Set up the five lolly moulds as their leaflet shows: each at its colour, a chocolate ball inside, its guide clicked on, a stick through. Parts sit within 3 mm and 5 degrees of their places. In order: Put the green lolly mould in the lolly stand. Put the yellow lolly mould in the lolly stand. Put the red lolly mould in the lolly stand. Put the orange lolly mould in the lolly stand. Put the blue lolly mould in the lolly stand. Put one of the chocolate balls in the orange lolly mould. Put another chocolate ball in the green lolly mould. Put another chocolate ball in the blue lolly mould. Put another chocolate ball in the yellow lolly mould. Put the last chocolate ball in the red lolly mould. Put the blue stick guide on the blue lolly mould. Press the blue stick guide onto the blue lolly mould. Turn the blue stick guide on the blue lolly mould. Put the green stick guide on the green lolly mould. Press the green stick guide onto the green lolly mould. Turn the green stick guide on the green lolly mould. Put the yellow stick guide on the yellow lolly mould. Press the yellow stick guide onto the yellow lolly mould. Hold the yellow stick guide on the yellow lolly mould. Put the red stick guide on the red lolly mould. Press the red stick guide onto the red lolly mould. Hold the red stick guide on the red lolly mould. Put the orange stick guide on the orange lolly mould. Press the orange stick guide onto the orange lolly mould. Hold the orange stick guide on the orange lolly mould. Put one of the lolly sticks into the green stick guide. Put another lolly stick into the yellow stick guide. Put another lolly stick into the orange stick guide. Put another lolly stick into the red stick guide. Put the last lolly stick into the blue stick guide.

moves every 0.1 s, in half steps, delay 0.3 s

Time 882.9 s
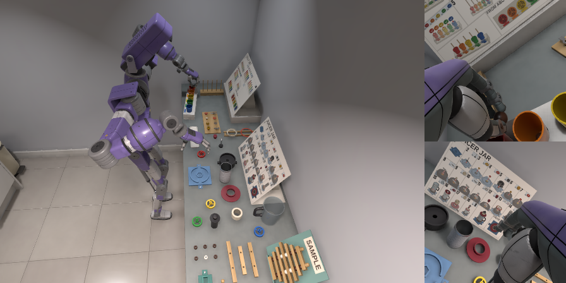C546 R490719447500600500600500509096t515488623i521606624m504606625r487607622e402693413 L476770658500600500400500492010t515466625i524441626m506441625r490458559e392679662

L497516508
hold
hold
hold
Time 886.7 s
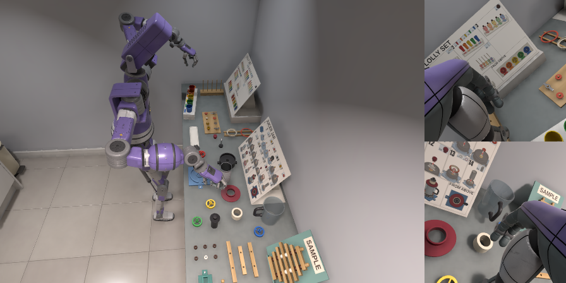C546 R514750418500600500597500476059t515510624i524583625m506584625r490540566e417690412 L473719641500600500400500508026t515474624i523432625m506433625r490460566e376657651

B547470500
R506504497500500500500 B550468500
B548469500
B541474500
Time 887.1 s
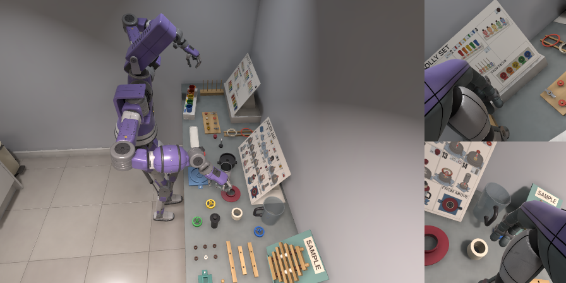C546 R522749414500600500597500476059t515510624i524583625m506584625r490540566e426690407 L481719637501600500400501508026t515474624i523432625m506433625r490460566e385657646

B530481500
B516490500
hold
hold
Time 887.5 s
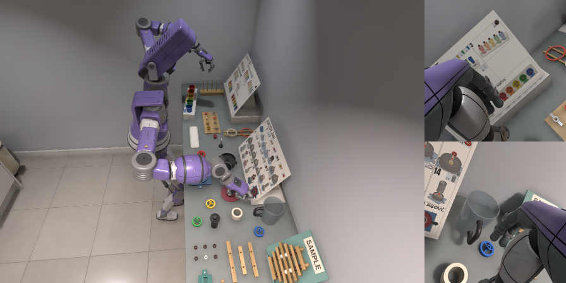C546 R544750403500600500597500476059t515510624i524583625m506584625r490540566e446690396 L503719626500600500400500508026t515474624i523432625m506433625r490460566e406657635

hold
hold
hold
hold
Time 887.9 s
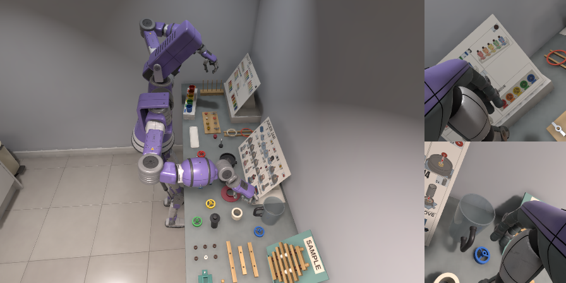C546 R548750401500600500597500476059t515510624i524583625m506584625r490540566e451690394 L507719624500600500400500508026t515474624i523432625m506433625r490460566e410657633

hold
R500502498
R515520489500504500500
R532542477500508500500
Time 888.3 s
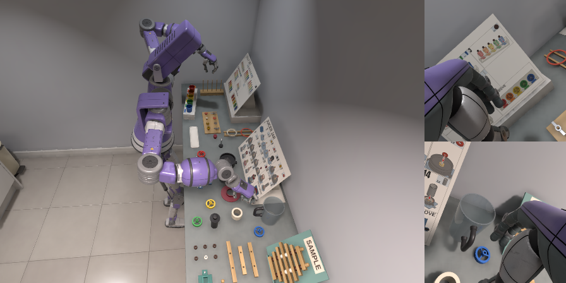C546 R548750401500600500597500476059t515510624i524583625m506584625r490540566e450690394 L507719624500600500400500508026t515474624i523432625m506433625r490460566e410657633

R546560466500510500500
R552570461500510500500
R554574459500510500500
R557574458498512500500
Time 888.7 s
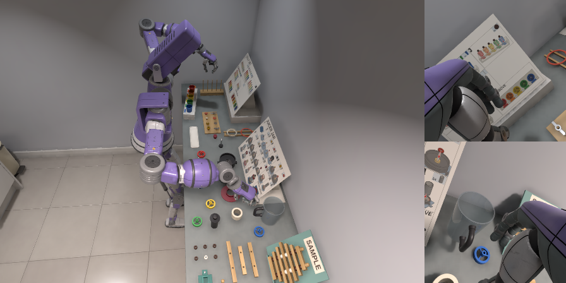C546 R551753399500600500597500474059t515510624i524583625m506584625r490540566e454691394 L507719624500600500400500508026t515474624i523432625m506433625r490460566e410657633

R560572460498512498500
R560568464500512498500
R551564473500510498500
R538556482498508500500
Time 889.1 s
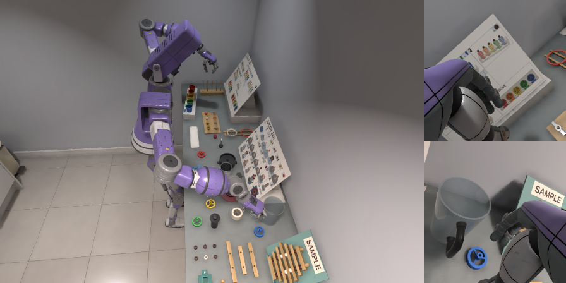C546 R562768390499600500594501467059t515510624i524583625m506584625r490540566e469693397 L507719624500600500400500508026t515474624i523432625m506433625r490460566e410657633

R523546488498506500500
R513538493498506500500
R504522496
hold
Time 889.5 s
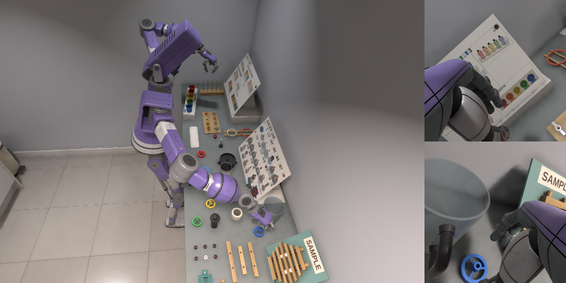C546 R572781385500600501592501460059t515510624i524583625m506584625r490540566e483698403 L507719624500600500400500508026t515474624i523432625m506433625r490460566e410657633

R500500498500500498500
hold
hold
R500520502
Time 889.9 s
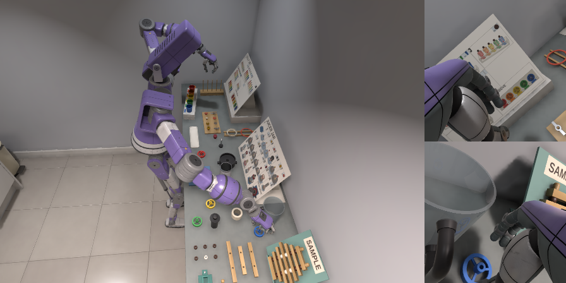C546 R573786384500600500591500458059t515510624i524583625m506584625r490540566e487701405 L507719624500600500400500508026t515474624i523432625m506433625r490460566e410657633

R500540502
R500548502
R500542500
R500532500
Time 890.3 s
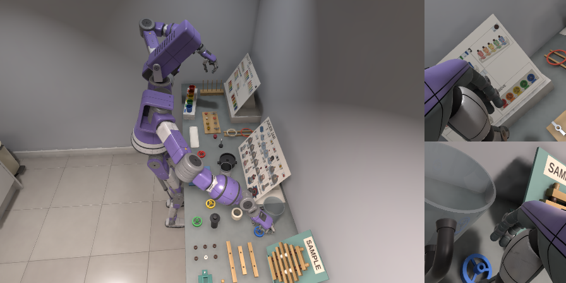C546 R573787384500600500591500458059t515510624i524583625m506584625r490540566e487702405 L507719624500600500400500508026t515474624i523432625m506433625r490460566e410657633

R500522498
R502510500
hold
hold
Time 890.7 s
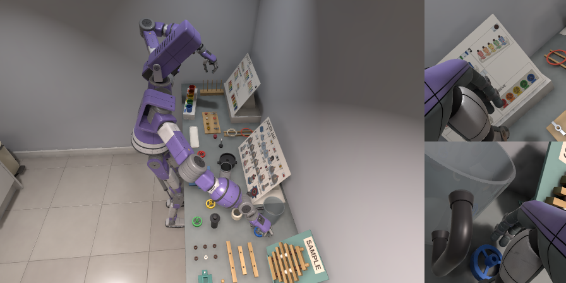C546 R573796384500600500591500458059t515510624i524583625m506584625r490540566e490707408 L507719624500600500400500508026t515474624i523432625m506433625r490460566e410657633

hold
Rt500506500i500495500m500495500
hold
Rt500505500i500495500m500495500
Rt500504500i500495500m500495500
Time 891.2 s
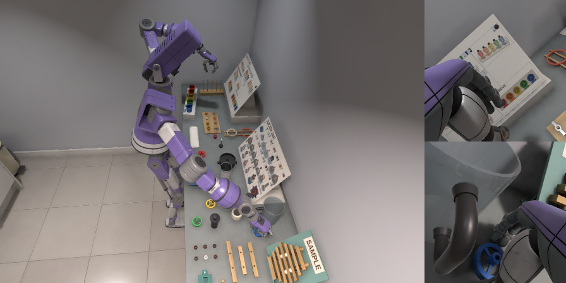C546 R573798384500600500591500458058t515510624i524583625m506583625r490540566e491708409 L507719624500600500400500508026t515474624i523432625m506433625r490460566e410657633

Rt500499500i500495500m500498500
Rt500501500i500499500
Rt500507499i500499499m500498499r500500499
Rt501514498i500497499m500495498r500500497
Rt501516498i499494499m500493498
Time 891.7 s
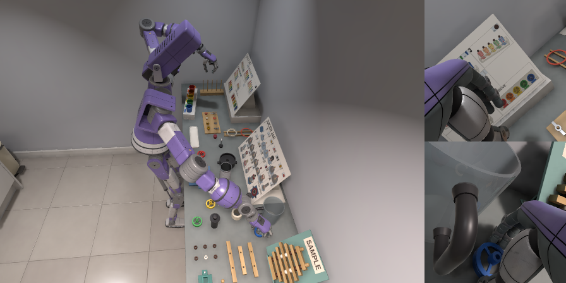C546 R573798384500600500591500458048t515514624i524576625m506577626r490540566e491708409 L507719624500600500400500508026t515474624i523432625m506433625r490460566e410657633

Rt501513499r500500497
R500496500t501514498i499492499m500492498r500500497e504492500
R500490500m500492499
R500482500r500500497
